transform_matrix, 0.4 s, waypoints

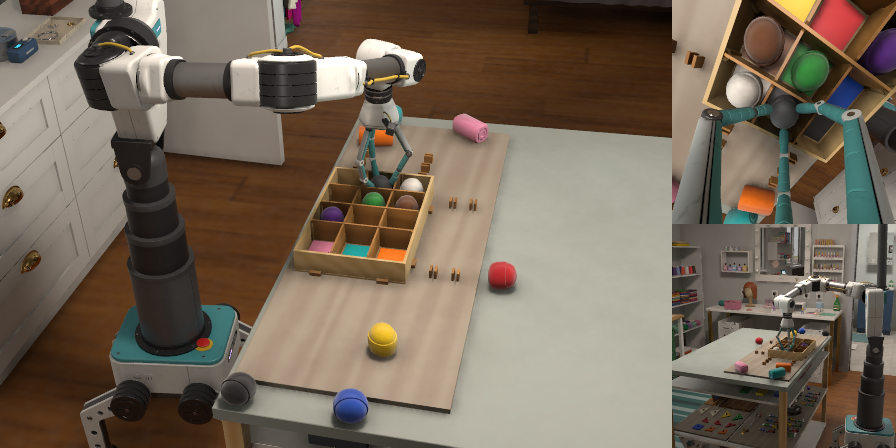R 543 -2 65, 0 0 -100, -99 15 0, 41, tips 0 -26 199, 24 14 199, -23 14 199. Base. Camera 668 -1788 1158, -11 82 -56, 99 10 -4
matrix: -0.146 -0.989 -0.002 0.543 -0.989 0.146 0.004 -0.002 -0.004 0.002 -1.000 0.065; gripper: 0.041; thumb: 0.000 -0.026 0.199; index: 0.024 0.014 0.199; middle: -0.023 0.014 0.199
base: 0.000 0.000 0.000

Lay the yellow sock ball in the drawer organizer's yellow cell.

matrix: -0.146 -0.989 -0.002 0.543 -0.989 0.146 0.004 -0.002 -0.003 0.002 -1.000 0.067; gripper: 0.045; thumb: 0.000 -0.029 0.199; index: 0.026 0.015 0.199; middle: -0.025 0.014 0.199
